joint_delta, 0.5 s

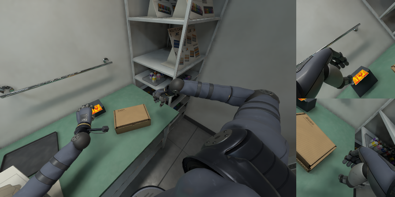R joints 20 82 -27 122 56 -60 45, 473 -375 973, 0 0 -100, 100 -3 0, 31, tips 15 24 124, 21 70 125, 4 70 125, -13 71 122, -27 72 109. L joints 43 25 -66 97 -31 -46 78, 651 11 964, 73 -19 -66, -63 20 -75, 29, tips 15 -25 124, 21 -69 125, 4 -70 125, -12 -71 121, -28 -73 109. Torso joints 723. Base. Head -34 42. Camera 119 -46 1442, 62 -42 -67, -56 -83 0

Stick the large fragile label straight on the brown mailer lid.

R499501500502499500502501t500500500r500500500l500500500 L444423472285089486871502t500501500i500499500m500500500r500499500l500499500 B500500500
